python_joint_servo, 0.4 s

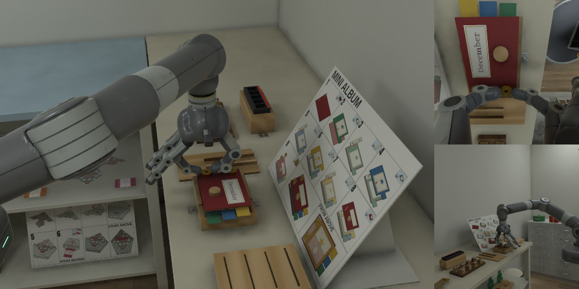R joints 18 61 83 91 -92 100 -147, 568 289 60, 0 0 -100, -100 -9 0, 18, tips 0 -22 158, 30 124 157, 0 19 160, -30 125 157. Torso joints 656. Base. Camera 612 -726 746, -1 86 -52, 100 0 -3
arm.servo_j([0.311, 1.063, 1.441, 1.587, -1.599, 1.742, -2.559])
arm.gripper.move(0.018)
arm.move_thumb(0.000, -0.022, 0.158)
arm.move_index(0.030, 0.124, 0.157)
arm.move_middle(0.000, 0.019, 0.160)
arm.move_ring(-0.030, 0.125, 0.157)
torso.move(0.656)
base.move(0.000, 0.000, 0.000)

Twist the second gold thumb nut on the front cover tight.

arm.servo_j([0.307, 1.071, 1.444, 1.585, -1.612, 1.751, -1.790])
arm.gripper.move(0.002)
arm.move_thumb(0.000, -0.019, 0.156)
arm.move_index(0.030, 0.120, 0.162)
arm.move_middle(0.000, 0.015, 0.158)
arm.move_ring(-0.030, 0.122, 0.160)
torso.move(0.657)
